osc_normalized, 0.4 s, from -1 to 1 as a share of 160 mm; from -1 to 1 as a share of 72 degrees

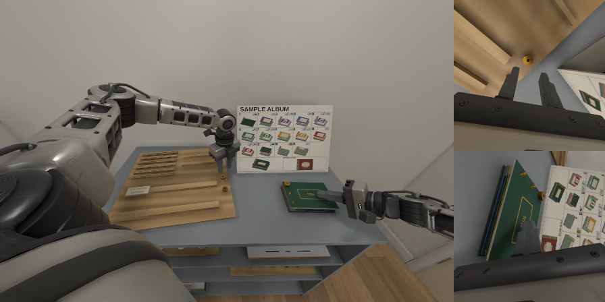R 573 -5 64, 11 86 -50, 6 50 86, 0. L 459 337 79, 0 0 -100, 97 -24 0, 36. Base. Camera 108 54 504, 63 49 -60, 62 -79 0

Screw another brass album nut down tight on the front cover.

[0.000, 0.000, -0.003, 0.003, -0.001, 0.003, 1.00, -0.016, 0.042, 0.001, 0.000, 0.000, 0.000, 0.35, 0.000, 0.000, 0.000]
